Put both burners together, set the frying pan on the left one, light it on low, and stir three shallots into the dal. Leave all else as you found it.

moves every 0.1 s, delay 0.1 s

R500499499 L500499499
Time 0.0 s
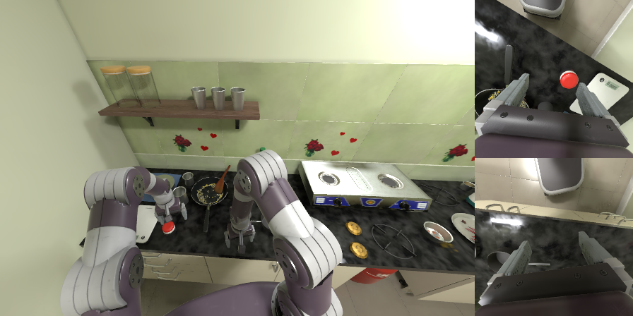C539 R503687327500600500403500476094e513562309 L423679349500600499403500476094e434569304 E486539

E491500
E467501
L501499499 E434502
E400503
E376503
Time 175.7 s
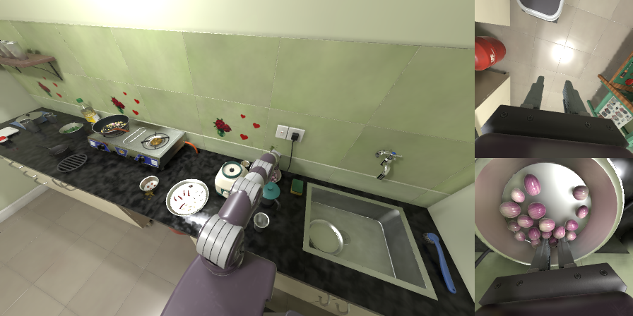C546 R555717424503594533400500508019e524629351 L374669215493600502474500403039e415554205 E431546

hold
R500490499
R499479499
R499464499500499500500
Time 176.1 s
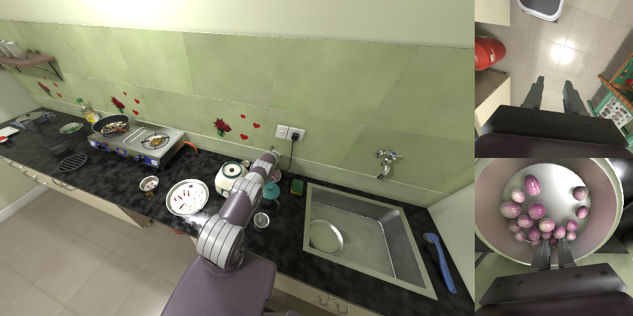C546 R555715423503594533400500508019e524624351 L374669215493600502474500403039e415554204 E431546

R498455498500497499500
R495447499500491496500
R490445499500486494500
R485444499500482492500
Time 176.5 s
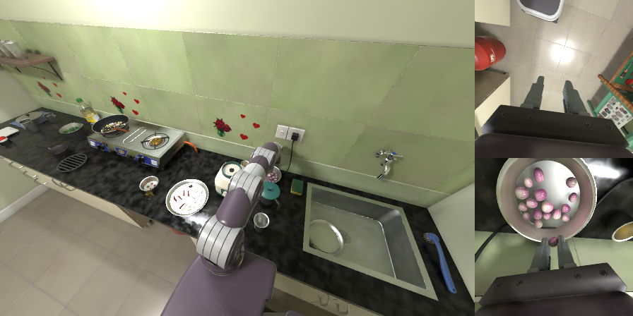C546 R553696423504594533400504499019e522604351 L374669215493600502474500403039e414554204 E431546

R482446500500480491500
R474449500499479492500
R466454501499479493500
R459460501499479493500
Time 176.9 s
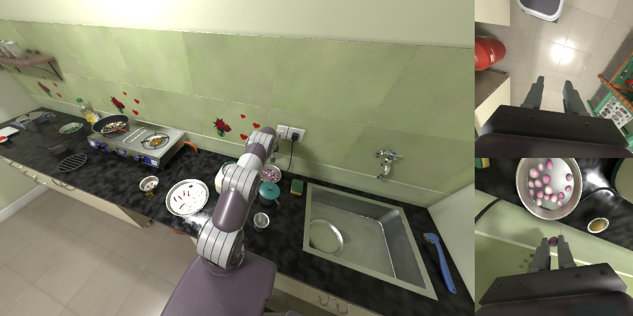C546 R544675424505594535405516472019e515585348 L374669215493600502474500403039e415554204 E431546

R453466502499480494500
R450470502499480495500
R449472502500480496500
R448475501500480495500
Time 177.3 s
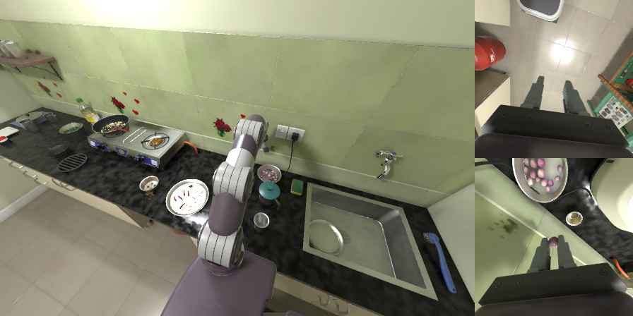C546 R525662425503593536419524446019e505574345 L374669215493600502474500403039e415554204 E431546

R446479501500479495500
R444484502500479495500
R443488503500479496500
R443492503500479496500
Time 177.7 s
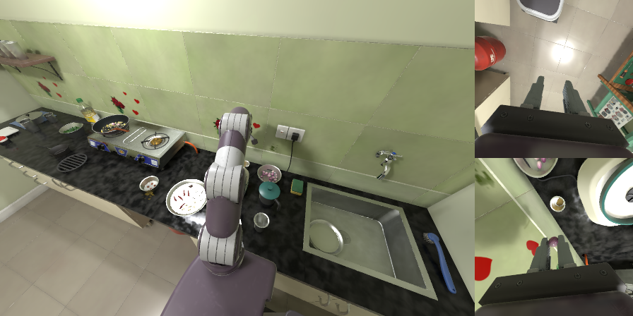C546 R503654427500593536440529425019e494569344 L374669215493600502474500403039e415554204 E431546

R443493503501479496500
R443495502501479496500
R443495501501479496500
R443495501501479495500
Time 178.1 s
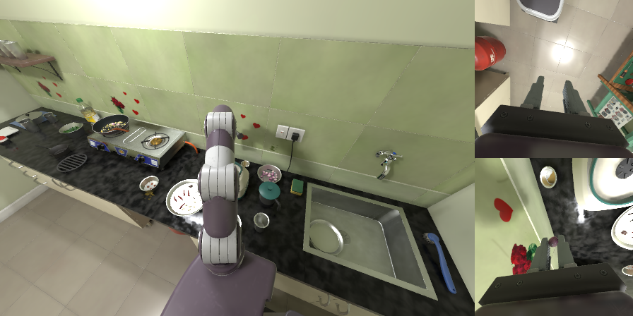C546 R479652429495593536467533411019e483570344 L374669215493600502474500403039e415554204 E431546

R443495502502480496500
R443496502502480496500
R444496502502480496500
R445495502502480496500
